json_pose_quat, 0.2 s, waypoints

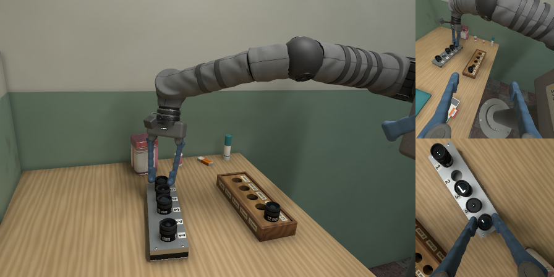R 698 -359 67, 14 22 -97, 85 -52 0, 36. L 332 21 328, 17 -76 -63, -98 -21 0, 124. Camera 860 378 471, -34 -87 -35, -94 34 7
{"right": {"position": [0.698, -0.359, 0.067], "rotation": [0.063, -0.865, -0.484, -0.115], "gripper": 0.036}, "left": {"position": [0.332, 0.021, 0.328], "rotation": [0.269, 0.702, -0.567, 0.337], "gripper": 0.124}}

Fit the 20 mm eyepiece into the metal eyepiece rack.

{"right": {"position": [0.698, -0.358, 0.065], "rotation": [0.064, -0.868, -0.480, -0.115], "gripper": 0.052}}
